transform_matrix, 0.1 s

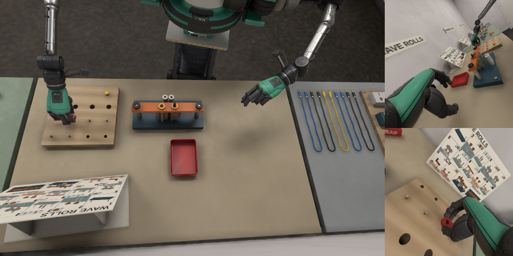R 480 -450 79, 3 -7 -100, 97 26 1, 19, tips 15 29 124, 24 63 125, 6 63 125, -10 41 59, -21 40 54. L 339 243 175, 32 -38 -87, -55 67 -50, 50, tips 15 -14 124, 24 -79 126, 6 -79 126, -10 -41 66, -22 -39 59. Base. Camera 827 5 924, -41 3 -91, -13 99 9
right matrix: -0.259 0.965 0.028 0.480 0.963 0.261 -0.075 -0.450 -0.079 0.008 -0.997 0.079; gripper: 0.019; thumb: 0.015 0.029 0.124; index: 0.024 0.063 0.125; middle: 0.006 0.063 0.125; ring: -0.010 0.041 0.059; little: -0.021 0.040 0.054
left matrix: -0.774 -0.548 0.317 0.339 -0.633 0.671 -0.385 0.243 -0.002 -0.499 -0.867 0.175; gripper: 0.050; thumb: 0.015 -0.014 0.124; index: 0.024 -0.079 0.126; middle: 0.006 -0.079 0.126; ring: -0.010 -0.041 0.066; little: -0.022 -0.039 0.059
base: 0.000 0.000 0.000

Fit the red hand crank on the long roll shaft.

right matrix: -0.488 0.872 0.036 0.472 0.870 0.489 -0.066 -0.418 -0.075 -0.001 -0.997 0.110; gripper: 0.004; thumb: 0.017 0.049 0.118; index: 0.022 0.054 0.122; middle: 0.006 0.052 0.121; ring: -0.010 0.041 0.057; little: -0.021 0.041 0.052
left matrix: -0.774 -0.548 0.317 0.338 -0.633 0.671 -0.385 0.243 -0.002 -0.499 -0.867 0.175; index: 0.024 -0.080 0.126; little: -0.021 -0.039 0.059
